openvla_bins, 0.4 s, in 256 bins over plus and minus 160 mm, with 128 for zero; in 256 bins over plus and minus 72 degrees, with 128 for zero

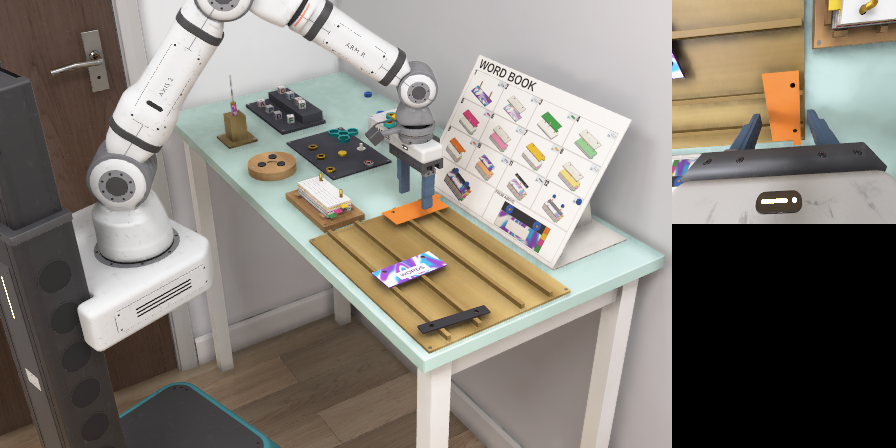R 153 -57 1568, 4 85 52, -50 -43 75, 66. Base. Camera 810, -4 -86 -51

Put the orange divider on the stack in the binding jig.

129 136 133 128 128 128 143 128 128 128
